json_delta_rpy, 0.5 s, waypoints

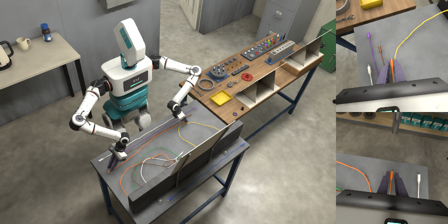R 417 -415 34, 0 -50 -87, -100 -1 0, 19. L 404 266 35, 8 49 -87, 99 -16 0, 16. Base. Camera 1400 -822 1716, -50 45 -74, 63 77 4

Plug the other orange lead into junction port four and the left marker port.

{"right": {"position": {"x": 0.0, "y": 1.0, "z": -17.4}, "rotation": {"roll": 0.0, "pitch": -0.1, "yaw": -0.2}}, "left": {"position": {"x": -0.8, "y": -0.2, "z": -18.1}, "rotation": {"roll": -0.3, "pitch": 0.0, "yaw": -2.3}}}
